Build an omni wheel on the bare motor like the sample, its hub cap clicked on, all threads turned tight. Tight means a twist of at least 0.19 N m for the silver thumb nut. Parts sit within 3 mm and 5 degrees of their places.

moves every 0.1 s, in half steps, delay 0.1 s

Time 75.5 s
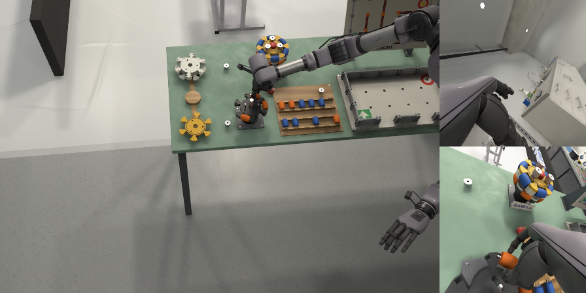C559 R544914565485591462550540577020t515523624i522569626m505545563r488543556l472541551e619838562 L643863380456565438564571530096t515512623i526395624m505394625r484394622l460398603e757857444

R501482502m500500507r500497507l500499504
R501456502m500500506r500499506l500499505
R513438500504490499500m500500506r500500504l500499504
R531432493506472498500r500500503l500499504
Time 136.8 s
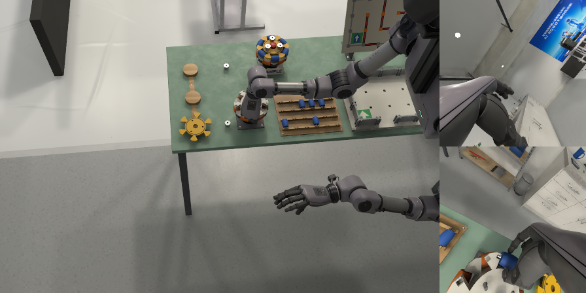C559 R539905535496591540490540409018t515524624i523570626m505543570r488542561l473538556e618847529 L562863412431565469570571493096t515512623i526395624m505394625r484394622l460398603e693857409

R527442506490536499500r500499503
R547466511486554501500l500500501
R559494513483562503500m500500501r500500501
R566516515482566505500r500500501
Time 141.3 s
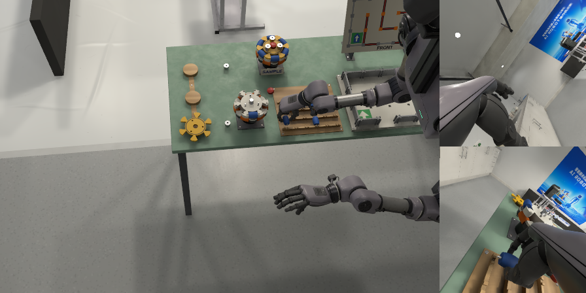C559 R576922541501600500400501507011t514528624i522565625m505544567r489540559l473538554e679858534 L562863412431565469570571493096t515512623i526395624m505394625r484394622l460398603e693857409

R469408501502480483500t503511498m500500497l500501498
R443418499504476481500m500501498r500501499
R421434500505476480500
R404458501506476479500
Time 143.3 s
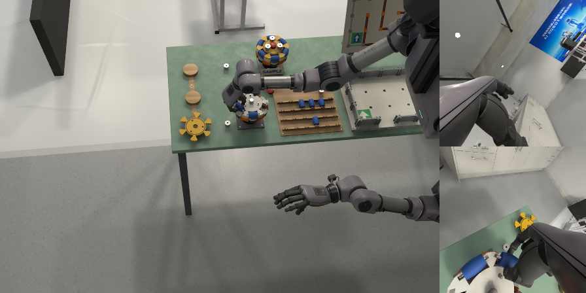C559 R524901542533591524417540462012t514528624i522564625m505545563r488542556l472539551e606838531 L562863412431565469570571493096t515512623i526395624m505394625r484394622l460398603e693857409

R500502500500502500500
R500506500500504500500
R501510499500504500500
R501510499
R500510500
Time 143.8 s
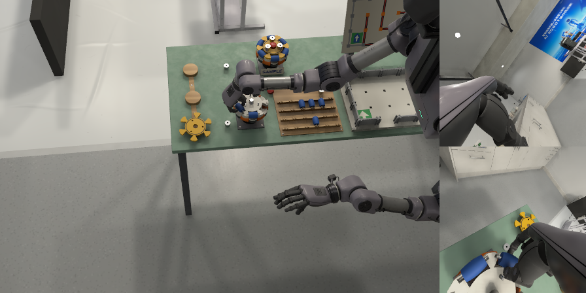C559 R524903542533591523416540464012t514528624i522564625m505545563r488542556l472539551e606838531 L562863412431565469570571493096t515512623i526395624m505394625r484394622l460398603e693857409

R500510500
R500510500t503512497r500501500l500501499
R500510500
R500510500
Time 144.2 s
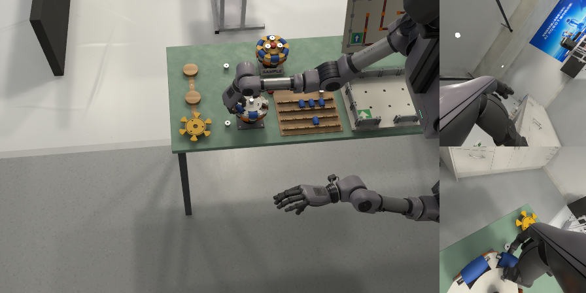C559 R524905542533591523416540464012t515528624i522564625m505545563r488542556l472540551e606838531 L562863412431565469570571493096t515512623i526395624m505394625r484394622l460398603e693857409

R500510500
R500508500
R500500500
hold
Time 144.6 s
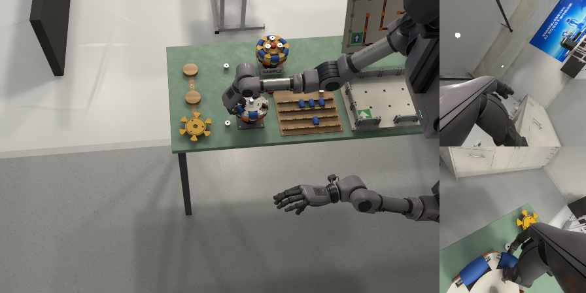C559 R524906542533591524416540464012t515527624i522564625m505545563r488543556l472540550e605837531 L562863412431565469570571493096t515512623i526395624m505394625r484394622l460398603e693857409

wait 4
Rt502511497i499491497
Rt501505499i500496499
Rt500499500i500501500
hold
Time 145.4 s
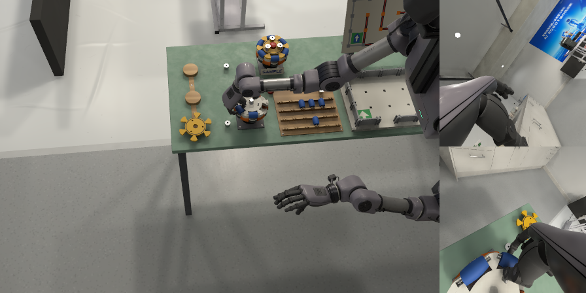C559 R524906542533591524416540464012t515528624i522565625m505545563r488543556l472540550e605838531 L562863412431565469570571493096t515512623i526395624m505394625r484394622l460398603e693857409

Rt500499500
Rt500499500i500501500
Rt500498500
Rt500496500i500503500
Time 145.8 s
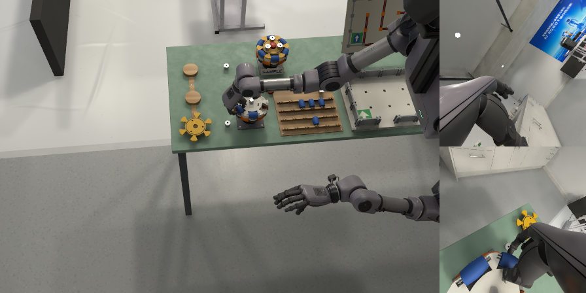C559 R524906542533591524416540464015t515526624i522566625m505545563r488543556l472540550e605838531 L562863412431565469570571493096t515512623i526395624m505394625r484394622l460398603e693857409

Rt500497500
Ri500501500
hold
R500482500t500497500
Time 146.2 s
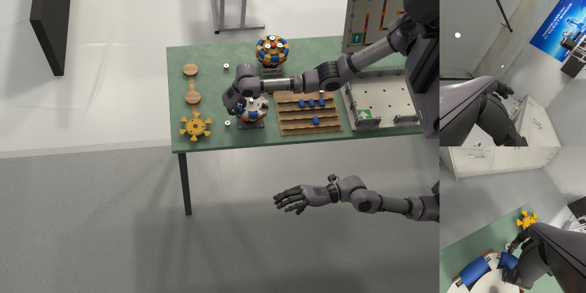C559 R524906542533591523416540464017t515525624i522569625m505545563r488543556l472540550e605838531 L562863412431565469570571493096t515512623i526395624m505394625r484394622l460398603e693857409

R500456500
R509434503499504501500m500500501
R523426502496508504500i500501500m500499505r500498504l500499504
R548442504495510506500t500501500m500500506r500499505l500499505
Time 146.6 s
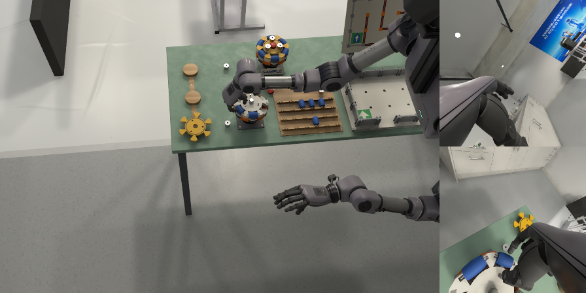C559 R524898542533592523415539464020t515522624i522568625m505545563r488543556l472540550e607839531 L562863412431565469570571493096t515512623i526395624m505394625r484394622l460398603e693857409

R575470504495512506500m500500506r500499505l500499505
R599504505495516509500i500501500m500500506r500499506l500499504
R615532506492518512500m500499505l500499504
R625548507491520513500r500499504l500499503
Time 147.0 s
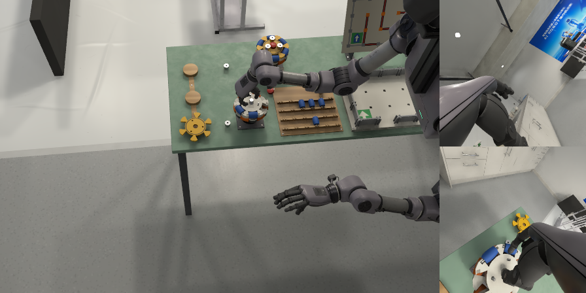C559 R538891542528594517410532471019t515523624i522570625m505544570r489541562l473539556e624850535 L562863412431565469570571493096t515512623i526395624m505394625r484394622l460398603e693857409

R628550507492520514500l500499502
R626550505494522516500m500500501
R628552507494522516500
R625550507494522516500
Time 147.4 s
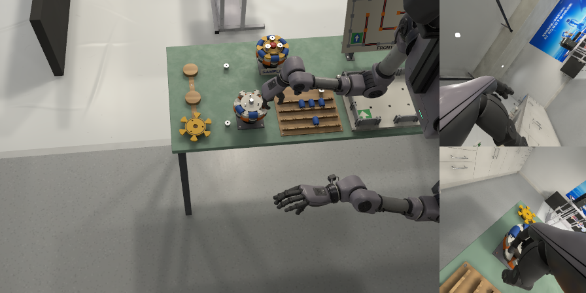C559 R564901543519598508404521483019t515523624i523570625m505543574r489540566l473538559e657859539 L562863412431565469570571493096t515512623i526395624m505394625r484394622l460398603e693857409

R628550507494522516500
R626550505495520514500
R622550504496518516500
R608546502498516514500
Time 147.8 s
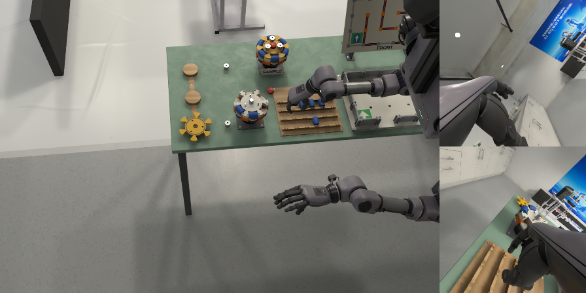C559 R589911544509600502400509497019t515523624i523570625m505543574r489540566l473538559e689855541 L562863412431565469570571493096t515512623i526395624m505394625r484394622l460398603e693857409

R596544502498514511500
R568540503499510507500
R538534503499504504500
R516522501
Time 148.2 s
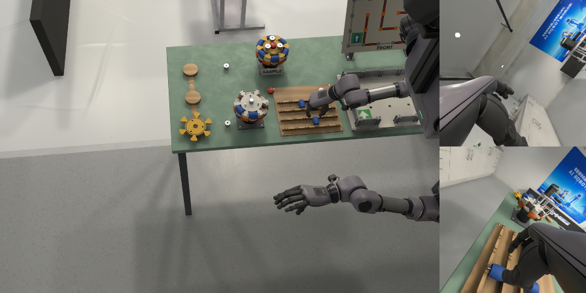C559 R609920545501600500400501507019t515523624i523570625m505543574r489540566l473538559e709846538 L562863412431565469570571493096t515512623i526395624m505394625r484394622l460398603e693857409

hold
hold
hold
hold
hold
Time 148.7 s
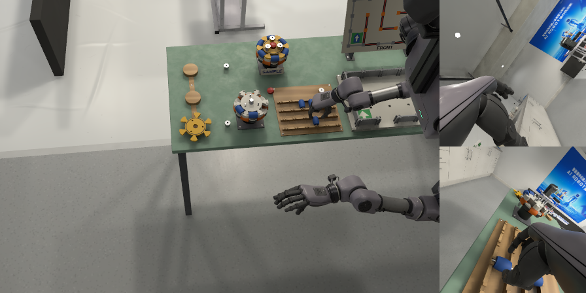C559 R611923545500600500400500507019t515523624i523570625m505543574r489540566l473538559e710846538 L562863412431565469570571493096t515512623i526395624m505394625r484394622l460398603e693857409

hold
R500514500
R499530499
R499534499
R500528500
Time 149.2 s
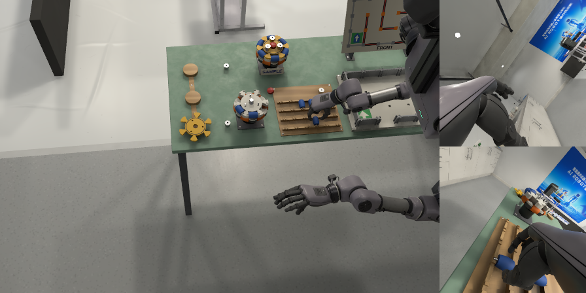C559 R610926545500600500400500507019t515523624i523570625m505543574r489540566l473538559e709846538 L562863412431565469570571493096t515512623i526395624m505394625r484394622l460398603e693857409

R501518501
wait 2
Rt500501500i500499500
Rt500504500i499496500
hold
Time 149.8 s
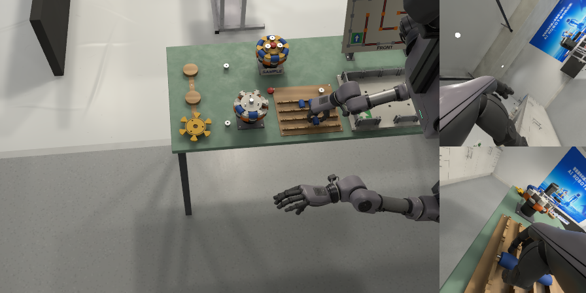C559 R610929545500600500400500507019t515523624i523570625m505543574r489540566l473538559e708847538 L562863412431565469570571493096t515512623i526395624m505394625r484394622l460398603e693857409

Rt500504500i499496500
Rt500504500i500496500
Rt500501500i500498500
Rt501506498i500494498m500500498r500500498l500500499
Rt501511497i499489496m500500497r500500497l500500497
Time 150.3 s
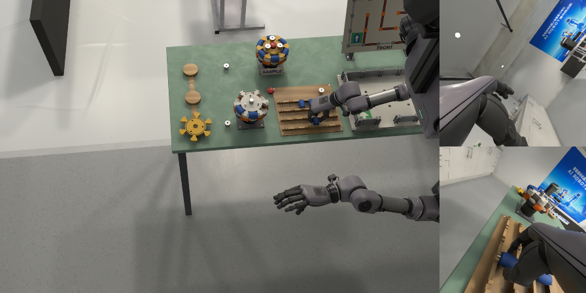C559 R610929545500600500400500507013t515527624i522566626m505543574r489540566l473538559e708847538 L562863412431565469570571493096t515512623i526395624m505394625r484394622l460398603e693857409

Rt501512497m500500497
R500498500t501512497i499489497m500500497r500500497
R499492499t502512497m500500497r500500497l500500498
R499476499m500500497l500500498
